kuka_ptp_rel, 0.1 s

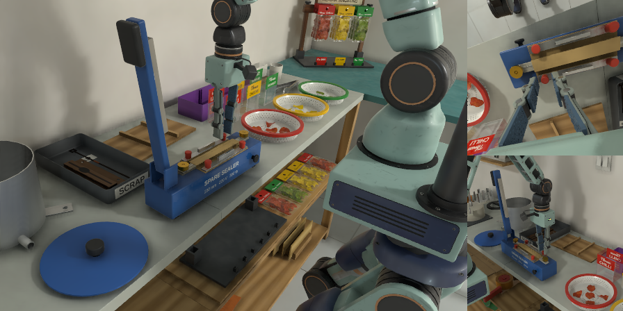R joints 1 23 1 122 -1 35 4, 434 4 891, 0 0 -100, 4 100 0, 28. Torso joints 344. Base. Camera -65 735 1307, 47 -74 -49, -82 -57 7

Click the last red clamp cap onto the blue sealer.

PTP_REL {A1 0.07, A2 -2.36, A3 0.06, A4 -0.58, A5 0.12, A6 2.92, A7 -0.11}
